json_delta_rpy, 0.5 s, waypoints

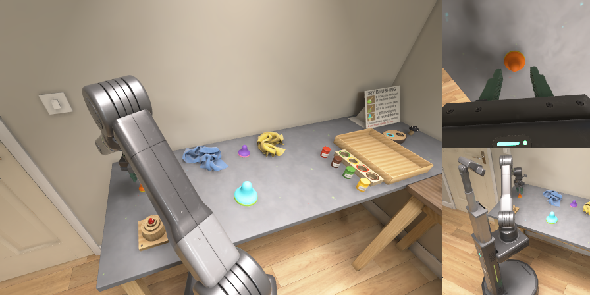R 491 413 63, 0 0 -100, 12 -99 0, 45. Base. Camera -83 10 715, 78 7 -62, 9 -100 0

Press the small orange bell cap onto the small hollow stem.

{"arm": {"position": {"x": -0.5, "y": 4.2, "z": -25.6}, "rotation": {"roll": 0.3, "pitch": 0.1, "yaw": -0.4}}, "base": {"forward": 0.1, "left": 0.0, "turn_left": 0.0}}
